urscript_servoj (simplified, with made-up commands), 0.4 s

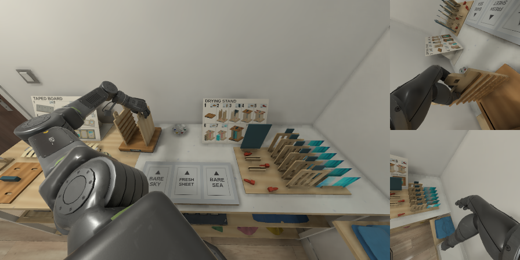R joints 125 39 -70 80 -95 108 -140, 460 -225 630, 0 0 -100, 100 0 0, 96, tips 15 -12 123, 21 106 124, 4 106 125, -13 107 122, -28 104 102. L joints 113 107 -111 64 123 -68 -107, 275 729 216, 31 29 -90, -67 75 1, 4, tips 13 -36 125, 24 -55 125, 6 -55 126, -10 -43 56, -21 -39 53. Torso joints 390. Base. Head 46 42. Camera 49 63 669, 52 53 -67, 72 -70 0
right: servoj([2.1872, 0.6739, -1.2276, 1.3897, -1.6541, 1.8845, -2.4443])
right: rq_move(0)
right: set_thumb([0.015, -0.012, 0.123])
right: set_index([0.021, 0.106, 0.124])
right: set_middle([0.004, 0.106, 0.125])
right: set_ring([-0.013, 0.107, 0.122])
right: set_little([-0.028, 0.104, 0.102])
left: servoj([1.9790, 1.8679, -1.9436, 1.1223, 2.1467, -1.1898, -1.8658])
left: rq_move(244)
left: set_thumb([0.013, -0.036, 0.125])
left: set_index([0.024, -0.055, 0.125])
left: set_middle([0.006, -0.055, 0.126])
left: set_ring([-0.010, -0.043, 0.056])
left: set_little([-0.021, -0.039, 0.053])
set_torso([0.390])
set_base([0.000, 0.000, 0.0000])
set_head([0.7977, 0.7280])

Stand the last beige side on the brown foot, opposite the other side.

right: servoj([2.1876, 0.6719, -1.2280, 1.3889, -1.6544, 1.8848, -2.4436])
left: servoj([1.9760, 1.8608, -1.9520, 1.1118, 2.1492, -1.1919, -1.8679])
left: rq_move(236)
left: set_thumb([0.013, -0.035, 0.125])
left: set_index([0.023, -0.057, 0.126])
left: set_middle([0.006, -0.057, 0.126])
left: set_little([-0.021, -0.039, 0.054])
set_base([0.000, 0.000, 0.0001])
set_head([0.7954, 0.7280])
